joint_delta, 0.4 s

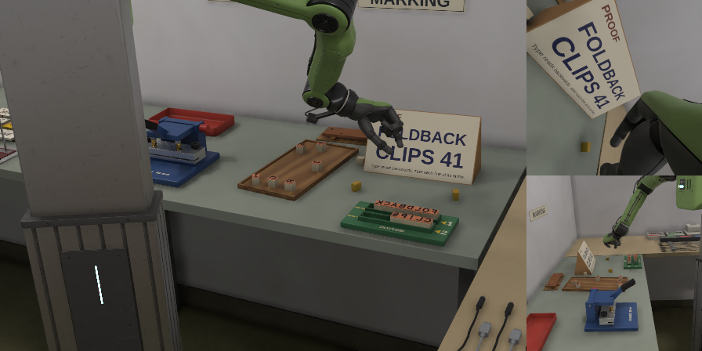R joints -53 71 100 -72 85, 170 -640 137, -45 -50 -74, 68 -73 8, 13, tips 15 27 124, 15 66 125, 6 44 74, -10 40 65. Torso joints 852. Base. Camera -1478 -387 813, 91 3 -41, 0 -100 -6

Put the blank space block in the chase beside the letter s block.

R500501501499501501t500500500i500500500m500500500r500500500 B500500627
